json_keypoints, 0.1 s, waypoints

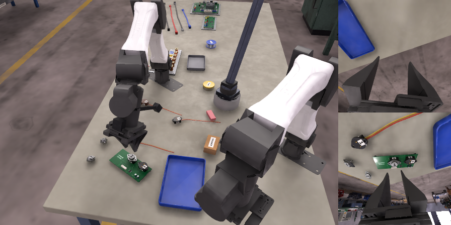R 439 -48 69, 41 10 -91, -26 97 -1, 31. L 398 297 121, -2 -2 -100, -2 100 -2, 75. Camera 728 402 676, -53 -52 -67, -70 72 -1
{"right": {"points": [389.8, -60.0, 177.5, 445.5, -73.1, 69.0, 432.4, -23.6, 68.4]}, "left": {"points": [401.4, 299.0, 240.8, 397.5, 344.4, 120.1, 399.5, 249.5, 121.6]}}

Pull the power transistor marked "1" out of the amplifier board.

{"right": {"points": [390.3, -58.5, 172.0, 446.1, -72.1, 63.4, 432.8, -21.7, 62.8]}}
